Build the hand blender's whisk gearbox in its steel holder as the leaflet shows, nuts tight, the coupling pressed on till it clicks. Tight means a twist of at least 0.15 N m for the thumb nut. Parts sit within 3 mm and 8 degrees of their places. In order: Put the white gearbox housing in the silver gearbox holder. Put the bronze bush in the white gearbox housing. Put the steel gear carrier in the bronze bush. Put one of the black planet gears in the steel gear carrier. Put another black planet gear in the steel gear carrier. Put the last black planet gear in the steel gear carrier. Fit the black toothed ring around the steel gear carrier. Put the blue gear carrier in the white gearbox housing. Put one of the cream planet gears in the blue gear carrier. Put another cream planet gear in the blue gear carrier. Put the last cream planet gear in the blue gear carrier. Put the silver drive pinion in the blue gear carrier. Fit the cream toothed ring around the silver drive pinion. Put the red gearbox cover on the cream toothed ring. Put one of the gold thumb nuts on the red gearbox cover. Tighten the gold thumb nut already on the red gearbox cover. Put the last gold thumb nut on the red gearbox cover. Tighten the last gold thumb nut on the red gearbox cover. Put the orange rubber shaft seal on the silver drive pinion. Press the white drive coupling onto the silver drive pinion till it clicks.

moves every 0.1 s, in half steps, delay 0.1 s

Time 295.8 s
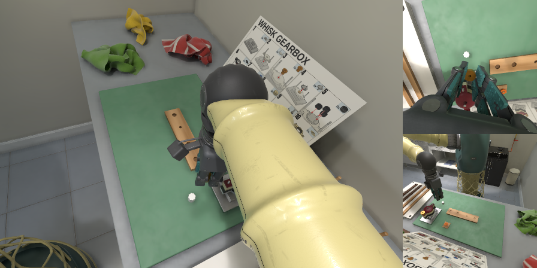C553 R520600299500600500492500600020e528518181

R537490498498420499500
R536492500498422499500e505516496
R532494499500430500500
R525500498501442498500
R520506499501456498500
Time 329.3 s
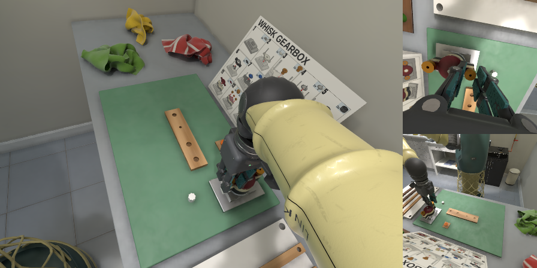C553 R533604299500600500405500469031e522500188

hold
R499500497
hold
R500500500500488500500
R499500502500460500500
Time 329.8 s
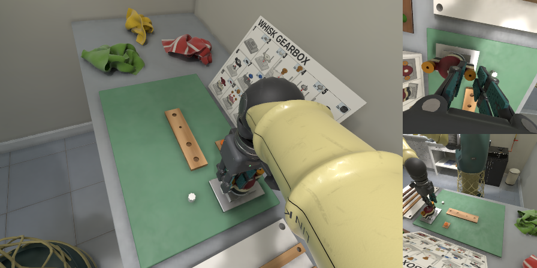C553 R533604299500600500405500468027e522500188

R497500501500432500500
R498500499500412500500
R500500500501400498500
R499500502501396498500
R499500502498396499500e511526490
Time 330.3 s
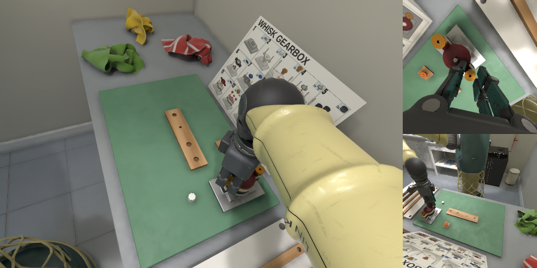C553 R533604299500600500453500412027e524504186

R500498500498396499500
R498500499500396500500
R497500501500398500500
R499498502500402500500
R500500500500402500500
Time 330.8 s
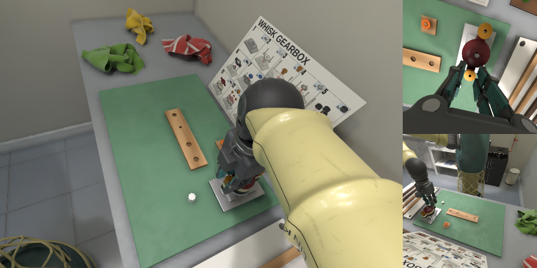C553 R533604299500600500548500412027e526510184

R500500500500400500500
R498500499500402500500e506522494
R499500502500402500500
R499498502498402499500
R499498502498400499500
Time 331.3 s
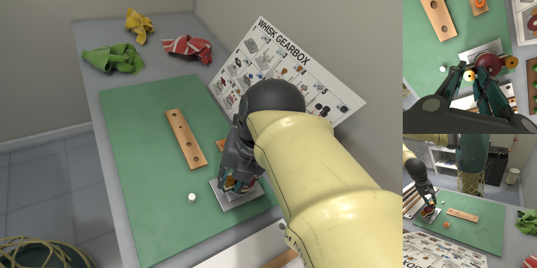C553 R533604299500600500599500488027e527515182

R497500501500400500500
R498500499500402500500
R500498500500402500500e504520493
R500500500500400500500
R500502500500400500500
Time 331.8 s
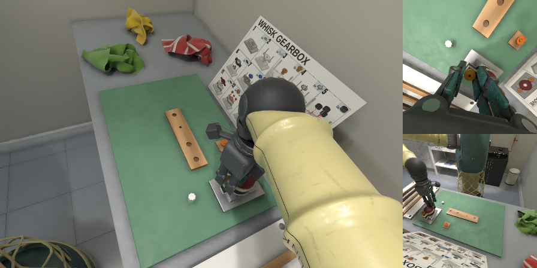C553 R533604299500600500567500574027e528519181

R498498503500402500500
R497498501500402500500
R498500499498402499500
R498500499498400499500
R499500502500400500500
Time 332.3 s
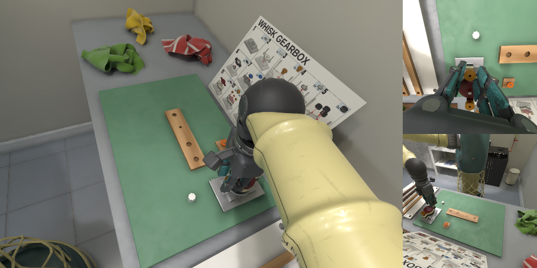C553 R533604299500600500479500598027e529522181

R499498502500402500500e503514495
R500498500500400500500
R500500500500406500500
R500500500500416500500
R498500499500436500500
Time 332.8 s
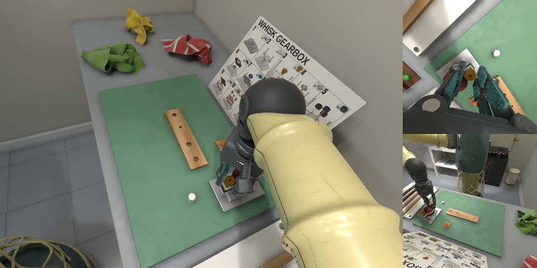C553 R533604299500600500409500542027e530525180

R497500501500468500500
hold
hold
R500500500500500500473
hold
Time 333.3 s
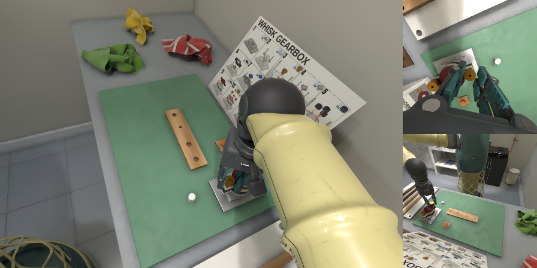C553 R533604299500600500402500521027e530525180

hold
hold
R499498502500502500500
R499498502500526500500
R499498502500556500500
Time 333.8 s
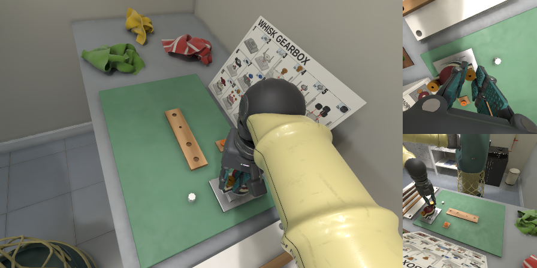C553 R533604299499600500403499524020e530525180

R499498502501578498500e500498500
R499498502500592500500
R499498502500600500500
R499498502500602500500
R499498502500602500500
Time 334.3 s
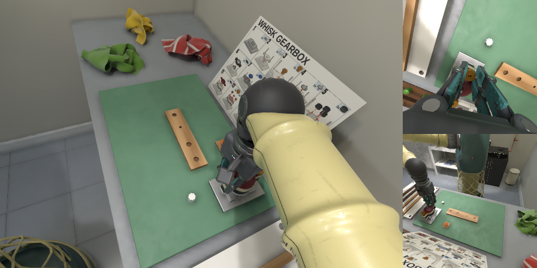C553 R533604299500600500452500588020e530523181

R499498502500600500500
R499498502500602500500e498494499
R499498502500602500500
R499498502503602499500
R499498502503602499500
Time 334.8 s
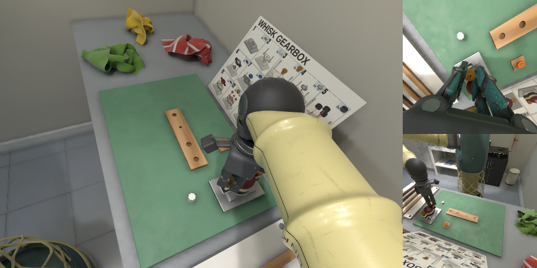C553 R533604299500600499546501589020e529520181

R499498502502602501500
R499498502500600500500
R499498502500602500500e497490501
R499498502501604498500
R500498500501602498500
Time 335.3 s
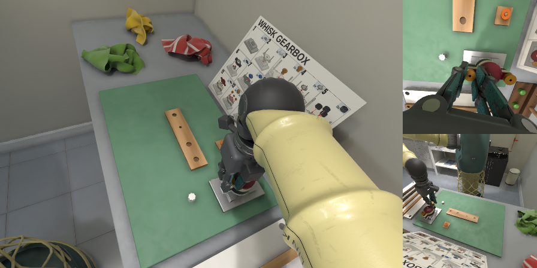C553 R533604299500600500599500512020e528517182

R500498500500602500500
R500498500500604500500
R500498500500604500500e496488502
R500498500500604500500
R500498500500604500500
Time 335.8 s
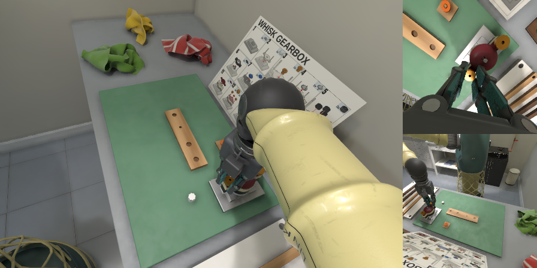C553 R533604299500600500567500426021e527513183

R500498500501604498500
R500498500501596498500
R500498500500582500500
R499498502500552500500
R499498502500520500500
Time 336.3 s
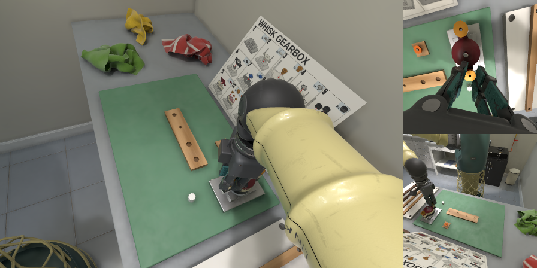C553 R533604299500600500489500401020e525507185

hold
R499498502
hold
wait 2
R499498502500530500500e500500500
R499498502500558500500
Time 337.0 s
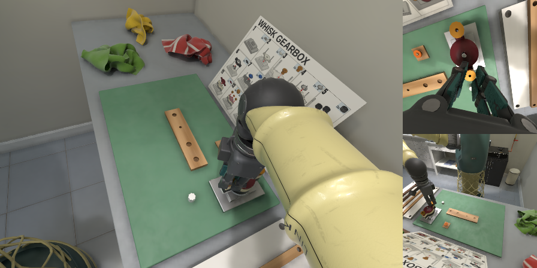C553 R533604299500600500485500401019e525507185

R499498502500568500500
R499498502500572500500
R499498502500572500500
R499498502500566500500
R499498502501542498500
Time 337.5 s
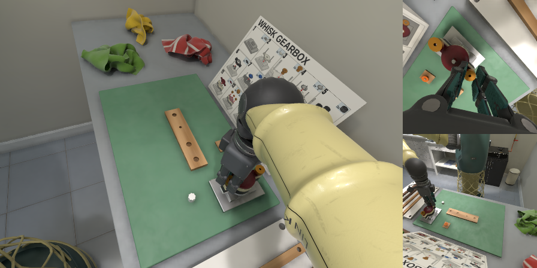C553 R533604299500600500432500427021e524503187

R499498502501516498500
hold
hold
hold
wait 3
R499498502500500500510
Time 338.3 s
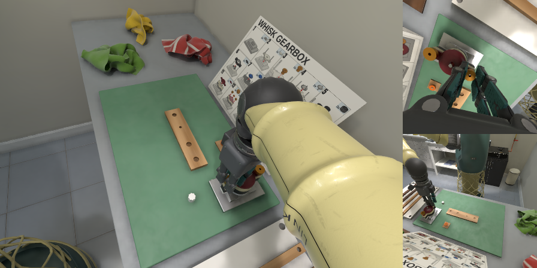C553 R533604299500600500420500441020e523502187

R499498502500500500507
hold
hold
hold
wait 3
R499480504500498500500
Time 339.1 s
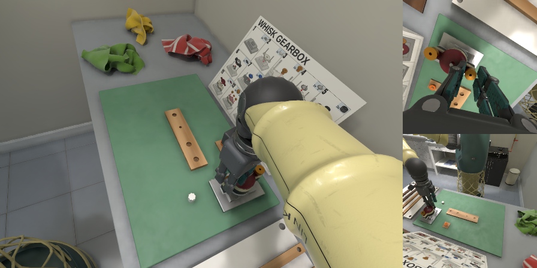C553 R533604299500600500420500441027e523502187

R500464512500494500505
R501472534500480500500
R504490560500466500500e507508552
R505506573500460500500
R507516574500458500500
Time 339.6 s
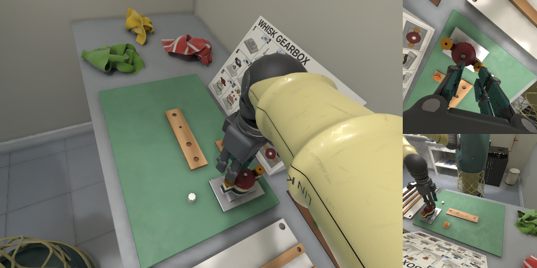C553 R533598306500600500429500429032e523501193

R505528573501456498500
R505540573501458498500
R507548574500458500500
R506548571500460500500
R504544560501466498500
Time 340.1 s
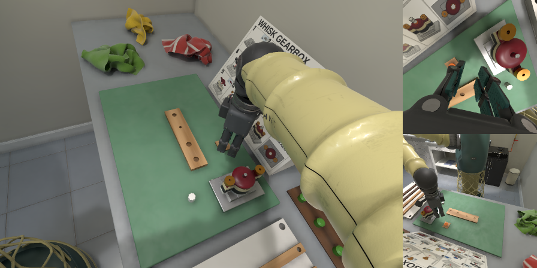C553 R535607326500600499463499407032e524508214

R501536546504472498500
R500528529503482499500
R501520513501492498500
R501512506501496498500
hold
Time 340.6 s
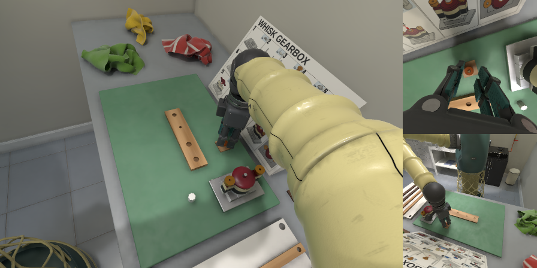C553 R536617337500600500484500401032e525515226

hold
hold
hold
R501498498
hold
hold
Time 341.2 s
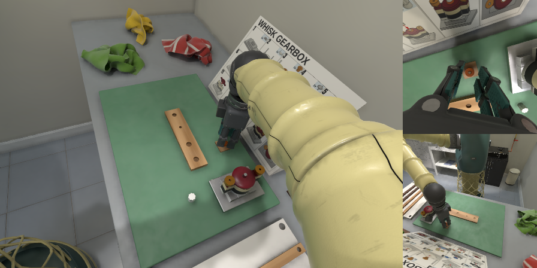C553 R536617337500600500485500401032e525515226

R497500501
hold
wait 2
R499510502
R496520502
R496520502
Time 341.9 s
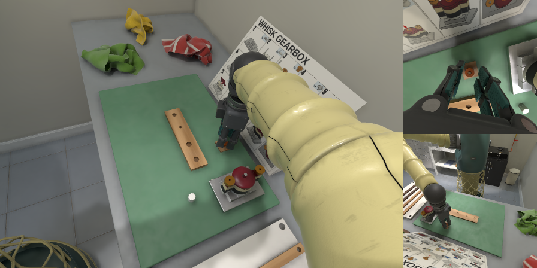C553 R536619338500600500485500401032e525515226

R499514502
R500506500
hold
R499500502500500500492
hold
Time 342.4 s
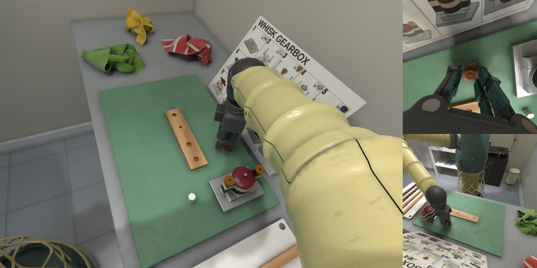C553 R536621338500600500485500401032e525517227

hold
hold
R498498499500500500488
R499498497
hold
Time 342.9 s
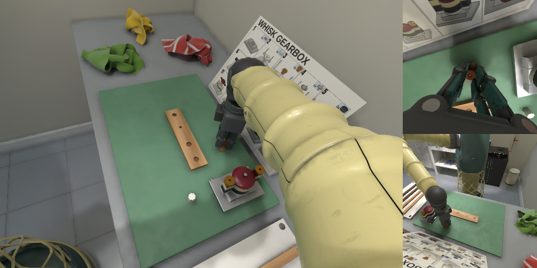C553 R536621338500600500485500401017e525517227

R500500500
hold
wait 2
R498484499
R501468496500498500500
R504460483500492500500
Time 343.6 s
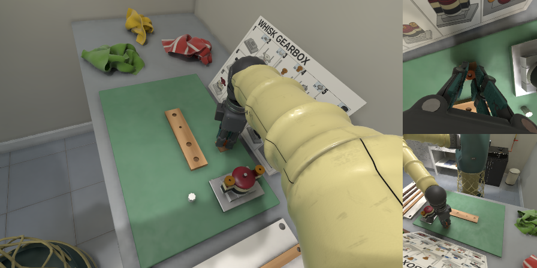C553 R536619337500600500485500401017e525516227

R504460469500486500500
R507458452500478500500
R512450438500470500500
R513446429499466502500
R512446427497466501500
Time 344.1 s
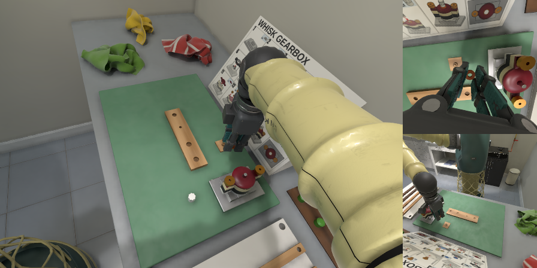C553 R538607325500600501505501400017e526511213

R513458425497466501500e505502420
R514472428497466501500
R514488435499470502500
R512500448500476500500
R506510466498484499500
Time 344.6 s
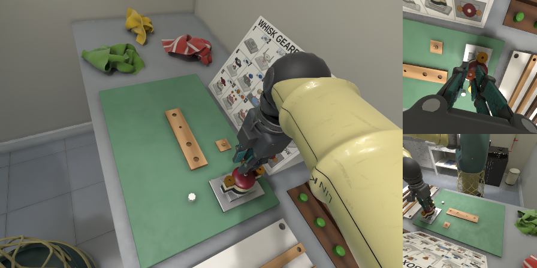C553 R542599306500600501535501406017e527511192

R501512484498492499500
R501508496
hold
hold
hold
hold
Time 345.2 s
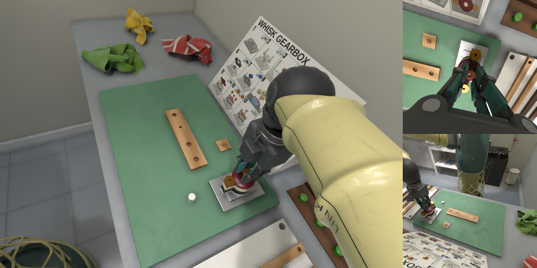C553 R543601303500600500540500409017e527513187

R499500502500498500500
hold
hold
hold
R497498501
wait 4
R501500498
hold
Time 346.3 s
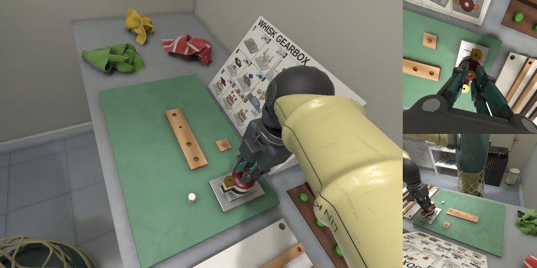C553 R543601303500600500541500409017e527513187

hold
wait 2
R496502502
R494506501
R496508502
R499506502
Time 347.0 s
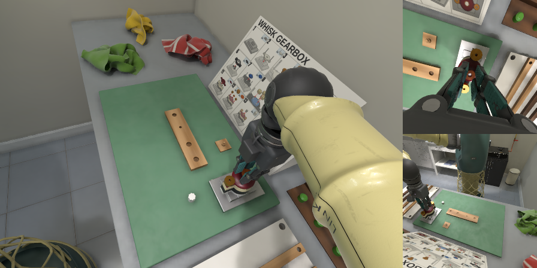C553 R543601303500600500541500409017e527513187

hold
hold
hold
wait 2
R498508503
R499514502
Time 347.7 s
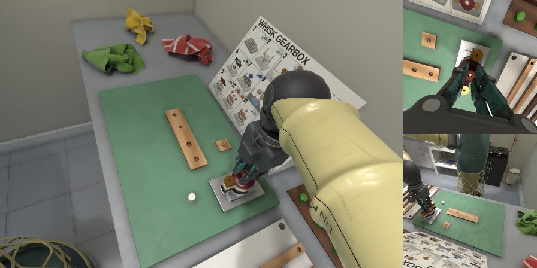C553 R543602303500600500541500409017e527513187

hold
hold
R497498501
hold
hold
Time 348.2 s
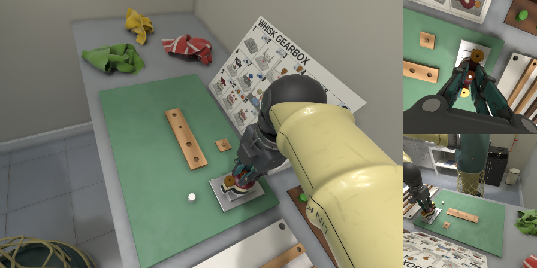C553 R543604303500600500541500409017e528514188

hold
hold
hold
R497500501500500500510
R497500501500500500509
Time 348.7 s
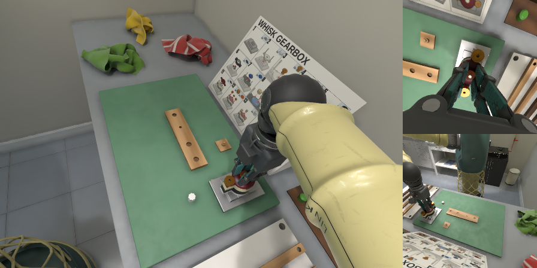C553 R543604303500600500541500409017e528514188

hold
R499498502
hold
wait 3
R496480499
R489464498500502500504
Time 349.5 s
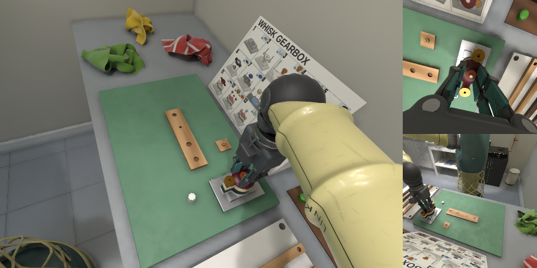C553 R542604303500600500541500409026e528514188

R462468489500506500500
R430484478500510500500
R409498474500514500500
R405510474499514502500
R417536477499512502500
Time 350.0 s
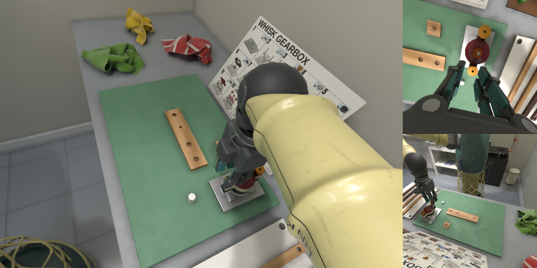C553 R529599299501600501534500406030e526510182

R437560480499510502500e507520497
R457568486499506502500
R472560491500504500500
R482540495
R489524498
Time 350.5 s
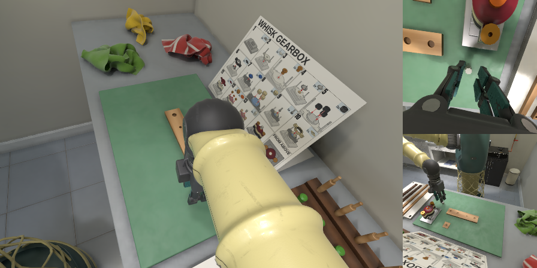C553 R514613294501600500527500404030e527513182

R496514499
hold
hold
hold
R499498502
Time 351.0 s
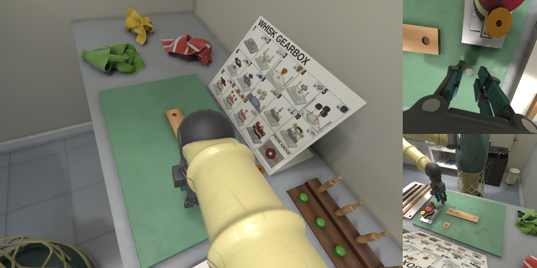C553 R512617294500600500526500404030e527514183

hold
hold
hold
R499514502
R499528502
R500530500
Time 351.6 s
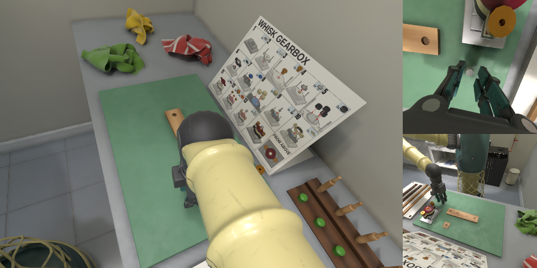C553 R512619294500600500527500404030e527514183

R500522500
R500512500
hold
hold
R498498503500500500490
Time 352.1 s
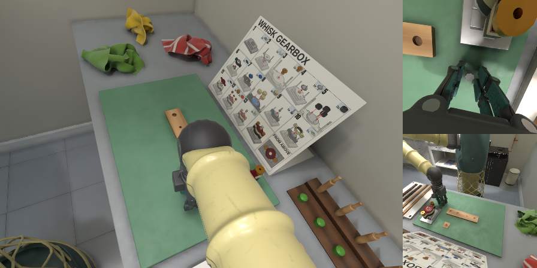C553 R512623294500600500527500404030e528516185

hold
R498498499
hold
R500500500
R499500502500500500488
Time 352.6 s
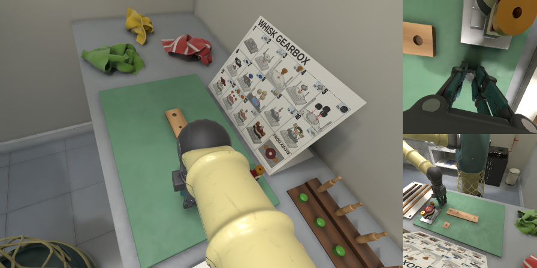C553 R512623294500600500527500404020e528516185

hold
hold
hold
R500500500500502500494
hold
R500500500500500500500
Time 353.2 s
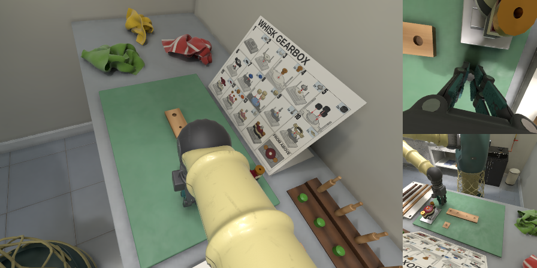C553 R512623294500600500526500403014e528516185

hold
hold
R499482502
R499462502
R506446502500498500500
R512438503
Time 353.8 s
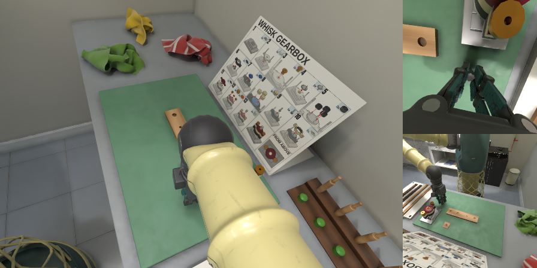C553 R513619294500600500526500403013e527515184

R525428509500496500500e492484487
R537424512499492502500e493484493
R554432516499490502500e496486499
R569448519498490499500e498492506
R577470521499488497500
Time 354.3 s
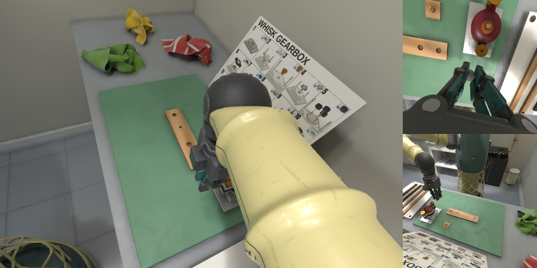C553 R521600297499600500532500405013e525510181

R577486521501488498500
R565494518500490500500
R551498514498492499500
R532502509499494497500
R516508505501496498500
